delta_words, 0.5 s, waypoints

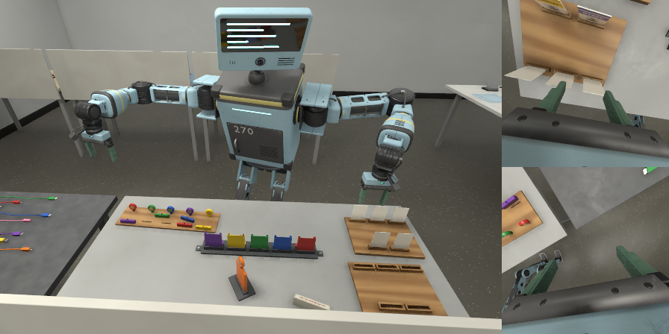R -649 618 1018, 0 100 0, -95 0 33, 110. L 473 679 794, -1 100 0, -100 -1 7, 70. Base. Camera 816, 0 55 83, 100 -1 0

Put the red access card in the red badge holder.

R right 0 tipaway 0 L right 51 down 10 away 10 tipaway 0 B500500500
